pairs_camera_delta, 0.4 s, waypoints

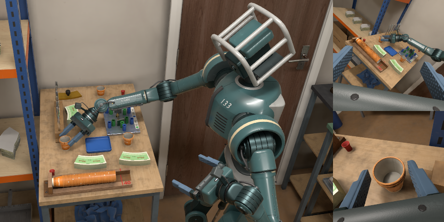R -433 122 1870, -69 69 -21, -66 -48 58, 60. L 69 177 1273, -71 -28 64, 67 -56 49, 110. Base. Camera 1287, 7 -80 -59

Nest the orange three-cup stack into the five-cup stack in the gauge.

R: position x=-1 y=+2 z=+0 grip=-3 | L: position x=+0 y=+0 z=+0 | base forward=+0 left=+0 turn_left=+0.0
